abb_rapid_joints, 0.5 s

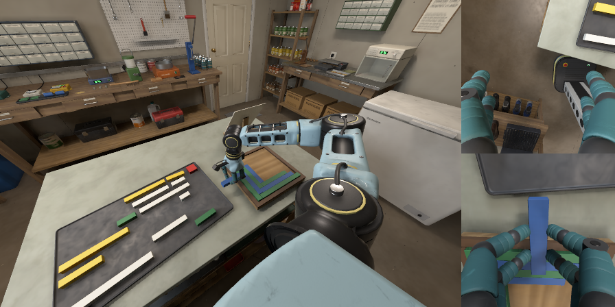R joints 74 85 -90 113 82 -75 41, 395 -386 82, 0 0 -100, 98 -20 0, 16, tips 19 -16 130, 19 17 130, -19 17 131, -19 -16 131. L joints 71 82 -47 108 -84 114 -64, 393 411 303, 0 0 -100, 0 -100 0, 112, tips 19 66 131, 19 -66 131, -19 -66 131, -19 66 131. Torso joints 728. Base. Head -47 42. Camera 110 -61 615, 50 -55 -67, -73 -68 0
T_ROB_R: MoveAbsJ [73.9,84.5,-90.1,112.9,82.2,-75.5,40.9], vmax, fine, tool0;
T_ROB_R: g_MoveTo 16.3;
T_ROB_R: Set_thumb [18.6,-15.7,130.2];
T_ROB_R: Set_index [18.6,16.8,130.2];
T_ROB_R: Set_middle [-18.6,16.6,130.7];
T_ROB_R: Set_ring [-18.6,-15.9,130.6];
T_ROB_L: MoveAbsJ [71.1,82.4,-46.5,107.7,-84.4,114.3,-64.4], vmax, fine, tool0;
T_ROB_L: g_MoveTo 111.7;
T_ROB_L: Set_thumb [18.6,66.1,131.0];
T_ROB_L: Set_index [18.6,-66.1,131.0];
T_ROB_L: Set_middle [-18.6,-66.1,131.0];
T_ROB_L: Set_ring [-18.6,66.1,131.0];
Set_torso [728.3];
Set_base [0.0,0.0,0.0];
Set_head [-47.3,42.0];

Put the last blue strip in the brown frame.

T_ROB_R: MoveAbsJ [71.4,101.3,-90.8,104.9,88.7,-70.7,18.1], vmax, fine, tool0;
T_ROB_R: g_MoveTo 1.6;
T_ROB_R: Set_thumb [18.6,-4.8,126.0];
T_ROB_R: Set_index [18.6,-0.7,123.0];
T_ROB_R: Set_middle [-18.6,-2.6,123.1];
T_ROB_R: Set_ring [-18.6,2.2,123.1];
T_ROB_L: MoveAbsJ [71.2,82.3,-46.5,107.6,-84.5,114.4,-64.4], vmax, fine, tool0;
Set_base [0.0,0.2,0.0];
